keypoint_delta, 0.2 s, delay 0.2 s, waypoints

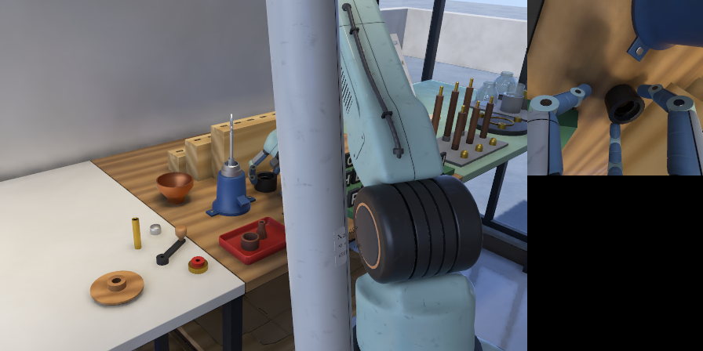R 35 523 1108, -22 95 23, -67 -32 67, 75, tips 0 -47 147, 39 22 147, -39 22 147. Base. Camera 552, 1 42 91, 100 -3 0

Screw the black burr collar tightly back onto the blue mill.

R500500501485493513515508483t500499500i484491500m516492500 B500500500
